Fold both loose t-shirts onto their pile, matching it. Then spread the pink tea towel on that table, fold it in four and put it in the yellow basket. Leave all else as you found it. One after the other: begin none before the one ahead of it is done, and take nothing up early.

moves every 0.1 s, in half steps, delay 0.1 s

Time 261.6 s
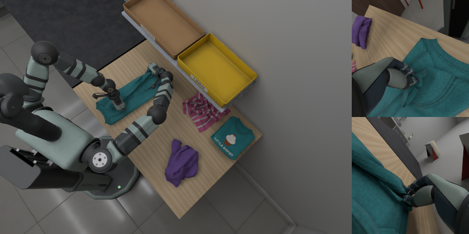C571 R478780415482594529442466574009t513528605i518549605m503550605r489549602e489717319 L430778355477593529443463573007t512470604i517451605m503450605r490452602e382671364

R502496493t500500499i500501500m500501500r500502500 L502500493t500505501i500498501m500498501r500496500
R502496493t500497500i500504500m500504500r500505500 L504500492t500505500i500495500m500495500r500494500
R504498492t500499500i500502500m500502500r500502500 L505498491t500501500i500499500m500499500r500499500
R504496489t500496500i500505500m500505500r500504500 L507498487t500503500i500496500m500497500r500496500
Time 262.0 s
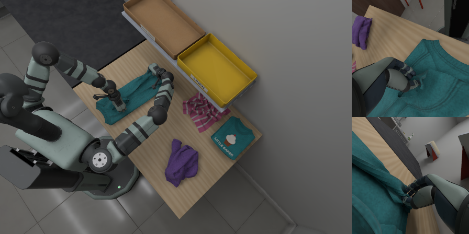C571 R479780414482594529442466574014t513526604i518552605m503553605r489554602e490717318 L431778354477593529443463573016t512475605i517447605m503446605r490446602e383671364

R506496488t500499500i500502500m500501500r500501500 L509498483t500501500i500499500m500499500r500499500
R507492487t500496500i500504500m500504500r500504500 L514496476t500504500i500496500m500496500r500495500
R508488484t500498500i500501500m500501500r500502500 L519492472t500501500i500499500m500499500r500499500
R514476479499502498500t500495500i500504500m500504500r500505500 L524482466500498500500t500504500i500496500m500496500r500496500
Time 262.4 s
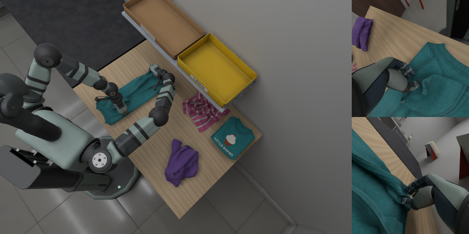C571 R481778410482594529442466574021t513523604i518556605m503556605r489557602e492715316 L435777349477593529443463573021t512477605i517444605m503444605r489443602e386672361

R516466472496504498500t500493500i500507500m500507500r500507500 L527470463498496497500t500506500i500494500m500494500r500494500
R514458463489512496500t500492500i500508500m500508500r500507500e517454466 L521460478494488492500t500508500i500492500m500492500r500492500
R511460456482522494500 L513452497488478489500
R507460451481528495500 L510452510486474486500
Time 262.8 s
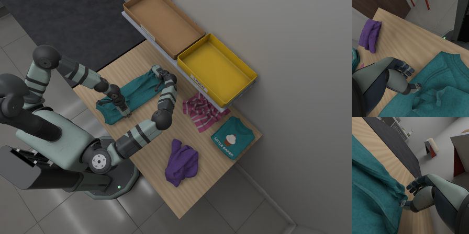C571 R485771403487596524449473582036t512515604i518564605m503564605r489564602e496704308 L440770345479595523435468569035t512484605i517436605m503436605r489436603e383669361

R503462449483530495500 L508454517488472484500
R503464446486530496500 L505458522490470485500
R502466445489532496500 L501460530490470485500
R499468444490532497500 L495462539489470483500
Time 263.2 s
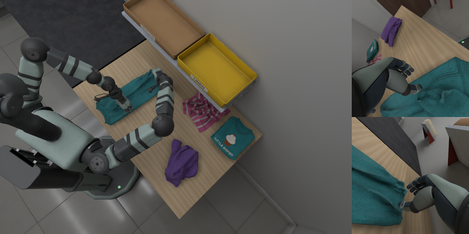C571 R486764392494599516469483594038t512514604i518565605m503565605r489565602e497691297 L441761349486598511418482555038t512485605i517435605m503435605r489435603e372667366

R498470446490530497500 L490464549491468482500
R496474450492528496500 L488468553493470485500
R494478454493526498500 L487472551493474488500
R496482463494520499500 L488480543494482489500
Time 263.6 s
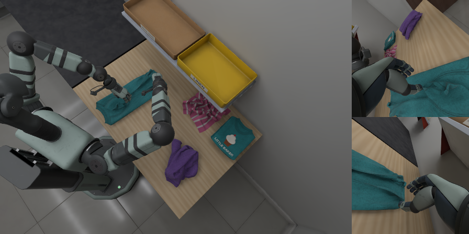C571 R486758381499599511490489599038t512514604i518565605m503565605r489565602e496684288 L440754360496600503407496537038t512485605i517435605m503435605r489435603e360666372

R496488472496514498500 L491488530497486492500
R496494485 L495492517498492497500
hold
hold
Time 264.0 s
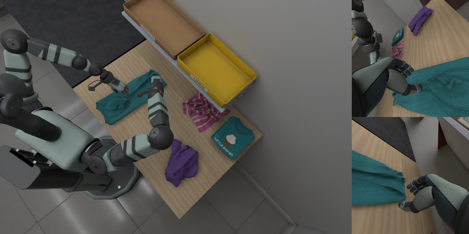C571 R485757377500600509496491600038t512514604i518565605m503565605r489565602e496681285 L439752364500600500405500531038t512485605i517435605m503435605r489435603e356667374

hold
hold
B500501499
B497506491
B493516476
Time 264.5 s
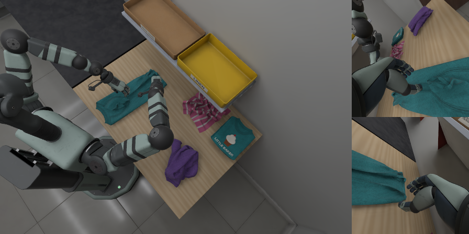C571 R486757376500600509497491600038t512514604i518565605m503565605r489565602e495681284 L439752364499600500405499531038t512485605i517435605m503435605r489435603e356667374

B488527458
B485536446
B483543437
B482545434
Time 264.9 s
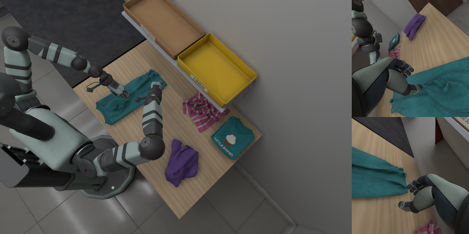C571 R483757362501600509512491599038t512514604i518565605m503565605r489565602e478681270 L435752356500600501411499546038t512485605i517435605m503435605r489435603e354667380

B483542437
B485537444
B489528457
B492518472
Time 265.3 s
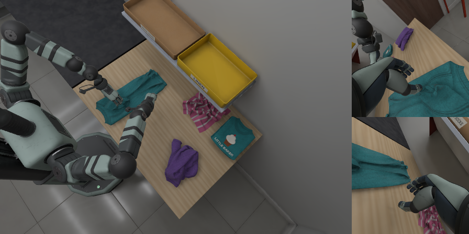C571 R478757348503600509527491596038t512514604i518565605m503565605r489565602e458682257 L430752350500600500419500559038t512485605i517435605m503435605r489435603e354667386

hold
hold
L502500496
hold
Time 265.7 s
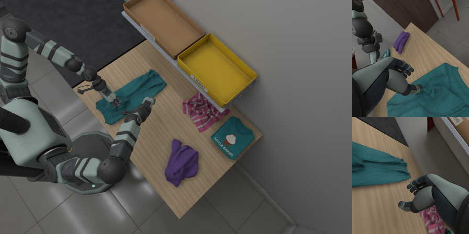C571 R478757346503600508530491595038t512514604i518565605m503565605r489565602e456682256 L429752349500600501421499561038t512485605i517435605m503435605r489435603e355667386

hold
hold
hold
hold
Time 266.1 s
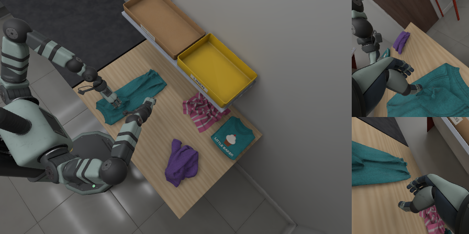C571 R477757346503600509530491595038t512514604i518565605m503565605r489565602e455681255 L429752349500600501421500561038t512485605i517435605m503435605r489435603e354667386

hold
R497494500 L497494500
R497482500e500484503 L497482500e503486500
R497464500e502468503 L497466500e503468500
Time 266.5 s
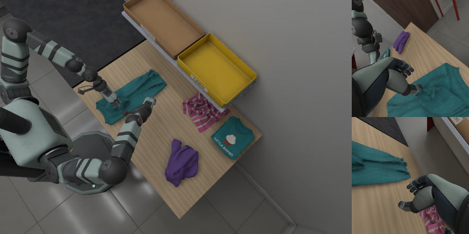C571 R477755346503600508530491595038t512514604i518565605m503565605r489565602e455680255 L429751349500600500421499561038t512485605i517435605m503435605r489435603e354665386

R497452500e501458502 L497454500e503458500
R497446500e498454501 L497446500e497456500
R497450500e500456503 L497450500e500458500
R497456500e501458504 L497456500e503460500
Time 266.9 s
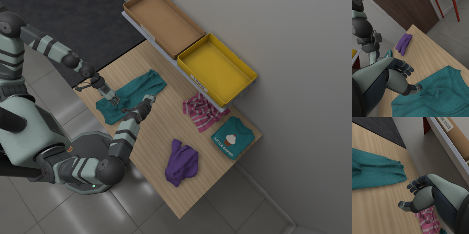C571 R477746346503600509530491595038t512514604i518565605m503565605r489565602e455670255 L429741349500600501421500561038t512485605i517435605m503435605r489435603e353655386

R497458500e501460504 L497460500e503460500
R497458500e501460504 L497458500e503462500
R497460500e502462503 L497460500e504462502
R499462498e502462503 L497462500e504462502
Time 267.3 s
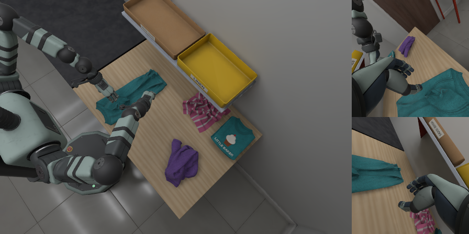C571 R477737346503600508530491595038t512514604i518565605m503565605r489565602e455661255 L429732349500600501421499561038t512485605i517435605m503435605r489435603e353646386

R499470498e505466506 L497470500e510466503
R497484500e505480506 L497484500e508480504
hold
hold
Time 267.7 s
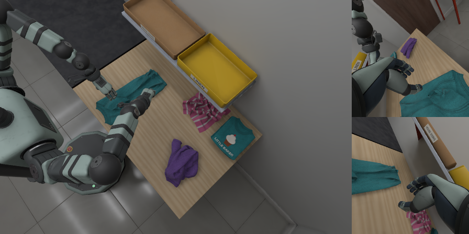C571 R477732345503600508530491595038t512514604i518565605m503565605r489565602e456656255 L429727349500600501421499561038t512485605i517435605m503435605r489435603e354642387

hold
hold
R491498495500502500500 L491500505500494500500
R486502488500504500500 L483506511499488498500
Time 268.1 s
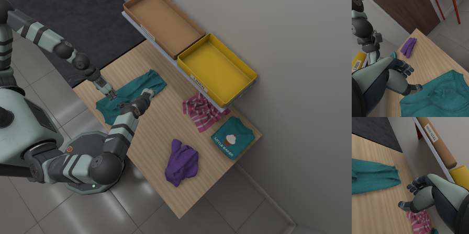C571 R477732345503600508530491595038t512514604i518565605m503565605r489565602e455656255 L429727350500600501420499560038t512485605i517435605m503435605r489435603e354641387

R478506485500506503500 L474512518497480500500
R469510481500508503500 L467518523497474500500
R464516477500510503500 L463524527497470500500
R459520477501510504500 L461528528496468498500
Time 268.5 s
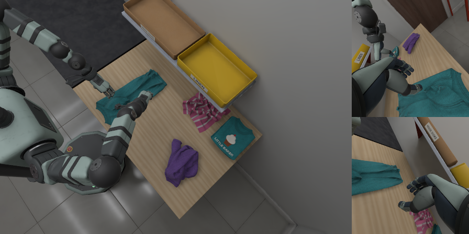C571 R472734342502600508535492593038t512514604i518565605m503565605r489565602e455656252 L424731353500600499412501547038t512485605i517435605m503435605r489435603e349642390

R455524479499510506500 L463532527496466498500
R457528481498510504500i500499500m500499500 L463534524497466500500i500501500r500501500
R455532482498510504500 L465538520497466500500
R449534481499512506500 L468540518496466498500
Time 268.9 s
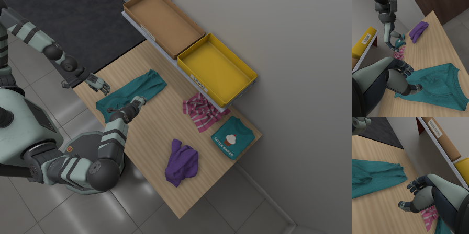C571 R462741337498600508543494590037t512514604i518564605m503564605r489565602e455656252 L415739359502600495402503520037t512486605i517436605m503435605r489435603e346643393

R448536483501512504500 L470542514496466498500
R449538484500510503500t500501500r500499500 L472544510496466501500t501499500m500501500
R449540484498510504500 L477544506496466501500
R448542485499510506500 L478546505496466498500
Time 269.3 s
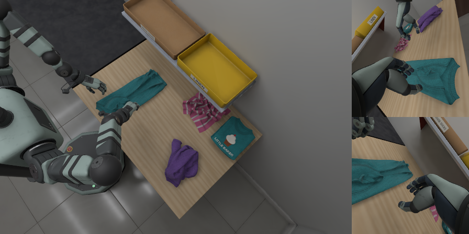C571 R452749334496600508550495586037t512514604i518564605m503564605r489564602e456657258 L410748362503600493400503497037t512485605i517436605m503436605r489436603e352646393

R446544487501510504500e512520547 L480548501496472498500e550532501
R442548488502508503500 L483552498496476498500e550550514
R437552494502508503500 L485554497496476498500e546568525
R433558499502508503500 L482558494496478498500e551572519
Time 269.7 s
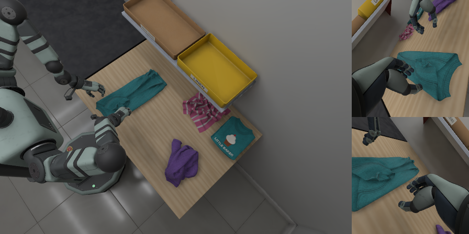C571 R439761331494599509557496582036t512515604i518564605m503564605r489564602e458662271 L406761362506599491404504474036t513485605i517436605m503436605r489436603e362656396

R434558504502506503500 L482556494496480498500e555560502
R438554503502506503500 L484552492496482498500e555552489
R453542502502504503500 L488542492497488500500
R464530500502504503500 L493530491497492500500
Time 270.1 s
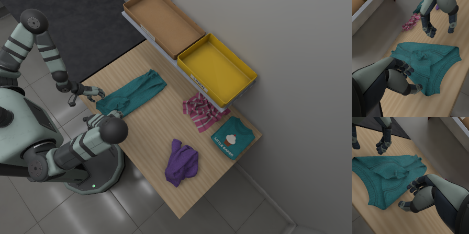C571 R427772332492599511560496580036t512515604i518564605m503564605r489564602e454670295 L403772361509599489408504461036t513485605i517436605m503436605r489436603e373668395

R479516499 L495516494
L498504497500498500500
hold
hold
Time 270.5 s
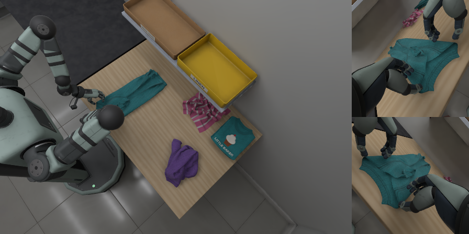C571 R424775332491599512561496579036t512515604i518564605m503564605r489564602e451672301 L403774360509599488409504459036t513485605i517436605m503436605r489436603e375670394

hold
hold
hold
L499498496
hold
